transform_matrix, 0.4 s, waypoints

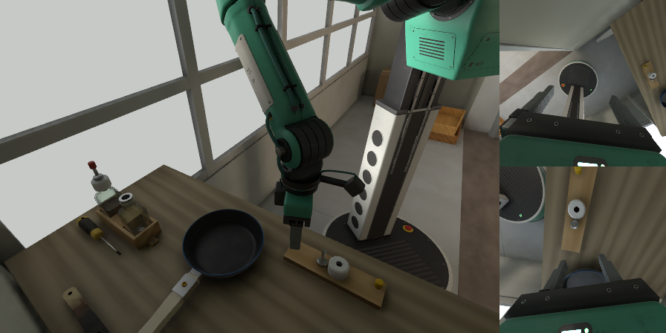R 313 -585 131, 0 -1 -100, 92 -40 0, 62. L 348 -5 461, 0 0 -100, 0 -100 0, 110. Base. Camera 645 -724 542, -81 12 -57, 19 98 -6
right matrix: 0.401 0.916 -0.002 0.313 0.916 -0.401 -0.006 -0.585 -0.007 0.001 -1.000 0.131; gripper: 0.062
left matrix: 1.000 0.000 0.002 0.348 0.000 -1.000 0.000 -0.005 0.002 0.000 -1.000 0.461; gripper: 0.110
base: 0.000 0.000 0.000

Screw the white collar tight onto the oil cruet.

right matrix: 0.343 0.939 -0.001 0.355 0.939 -0.343 -0.002 -0.496 -0.002 0.000 -1.000 0.086
left matrix: 1.000 0.000 0.000 0.348 0.000 -1.000 -0.001 -0.005 0.000 0.001 -1.000 0.461
